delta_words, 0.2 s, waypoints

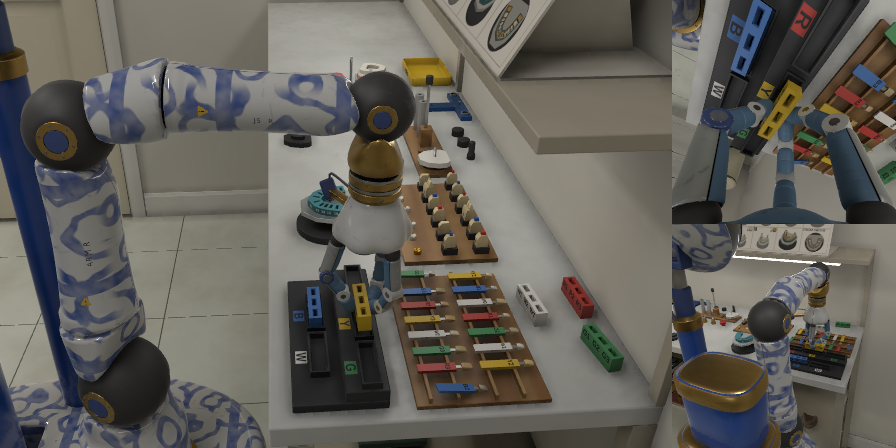R 41 532 701, -2 100 -1, 100 3 8, 10, tips 0 -21 147, 6 6 144, -7 7 144. Base. Camera 596, 0 52 86, 100 0 0

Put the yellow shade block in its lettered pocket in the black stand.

R down 4 away 1 tipnear 1 tipleft 3 close 10t500512495i493492495m506495496 B500500500
